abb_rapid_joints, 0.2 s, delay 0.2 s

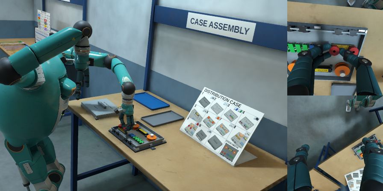R joints 119 110 -70 113 122 -115 -53, 298 -400 382, 1 0 -100, 0 100 0, 126, tips 0 -75 146, 12 74 147, -12 74 147. L joints 101 22 -87 74 -87 76 -160, 485 -49 49, 0 0 -100, -61 79 0, 18, tips 0 18 145, 12 -18 146, -12 -16 146. Torso joints 468. Base. Camera 488 -1497 780, 5 94 -34, 100 -2 9
T_ROB_R: MoveAbsJ [119.0,109.8,-69.8,113.0,122.0,-114.9,-53.2], vmax, fine, tool0;
T_ROB_R: g_MoveTo 126.1;
T_ROB_R: Set_thumb [0.0,-74.9,145.6];
T_ROB_R: Set_index [11.5,73.7,146.7];
T_ROB_R: Set_middle [-11.5,73.7,146.7];
T_ROB_L: MoveAbsJ [100.7,22.2,-87.4,74.0,-86.7,76.3,-160.4], vmax, fine, tool0;
T_ROB_L: g_MoveTo 17.7;
T_ROB_L: Set_thumb [0.0,17.8,145.4];
T_ROB_L: Set_index [11.5,-17.9,146.1];
T_ROB_L: Set_middle [-11.5,-16.2,145.9];
Set_torso [467.8];
Set_base [0.0,0.0,0.0];

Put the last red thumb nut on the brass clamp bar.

T_ROB_R: Set_index [11.5,73.6,146.8];
T_ROB_R: Set_middle [-11.5,73.6,146.8];
T_ROB_L: MoveAbsJ [101.0,21.8,-87.4,73.6,-86.4,76.5,-153.0], vmax, fine, tool0;
T_ROB_L: g_MoveTo 21.1;
T_ROB_L: Set_thumb [0.0,20.3,145.5];
T_ROB_L: Set_index [11.5,-20.5,146.1];
T_ROB_L: Set_middle [-11.5,-17.9,145.8];
Set_base [0.3,0.0,0.0];
